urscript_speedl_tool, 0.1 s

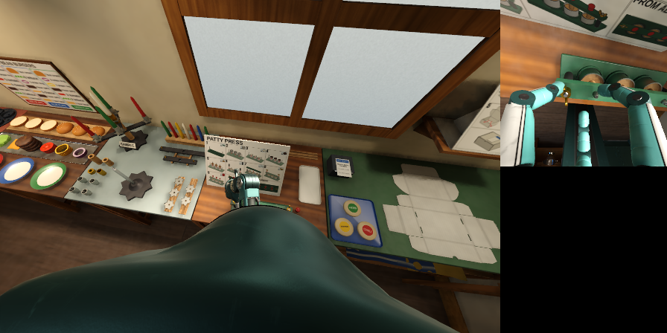R -46 772 269, 9 99 -6, 87 -11 -48, 57, tips 0 -43 154, 30 17 152, -29 17 152. Base. Camera 887, 0 86 51, 100 0 0

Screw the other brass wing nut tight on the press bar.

speedl(in_tool([-0.018, 0.027, 0.003, -0.03, -0.06, 0.68]), a=5)
rq_move(181)
set_thumb([0.000, 0.027, -0.007])
set_index([0.000, 0.000, 0.000])
set_middle([0.000, 0.000, 0.000])
set_base([0.000, 0.000, 0.00])
